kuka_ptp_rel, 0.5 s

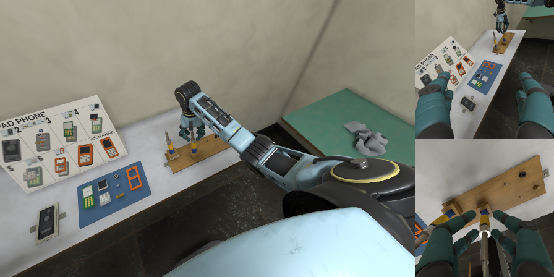R joints 39 12 -24 75 25 -106 135, 544 -192 144, 0 0 -100, -43 -90 0, 27, tips 19 -22 131, 19 22 131, -19 19 130, -19 -19 130. L joints -23 30 65 131 -76 101 -152, 321 367 367, 56 -62 -55, -82 -50 -27, 112, tips 19 66 131, 19 -66 131, -19 -66 131, -19 66 131. Torso joints 811. Base. Head -28 52. Camera 118 -34 703, 54 -29 -79, -48 -88 0

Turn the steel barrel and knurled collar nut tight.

R: PTP_REL {A1 3.85, A2 5.65, A3 -12.00, A4 2.23, A5 11.47, A6 3.36, A7 -53.58}
R: GRIP(27.6)
R: SET_middle({middle_x 0.0, middle_y 1.2, middle_z 0.1})
R: SET_ring({ring_x 0.0, ring_y -0.4, ring_z 1.2})
